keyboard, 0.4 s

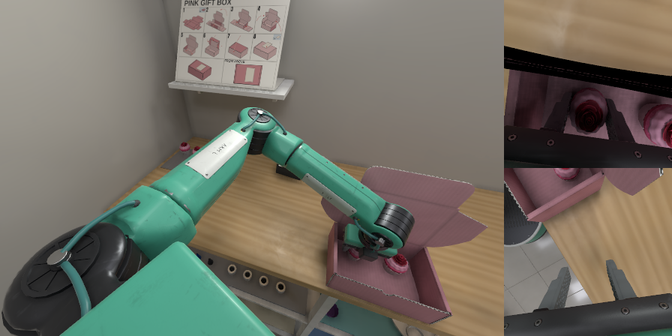R 555 409 134, -11 99 11, 62 -2 78, 51. L 308 542 283, 9 97 24, 94 0 -34, 45. Base. Head 39 38. Camera 572, 0 62 78, 100 0 0

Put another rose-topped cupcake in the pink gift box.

L> f1 s1 z23
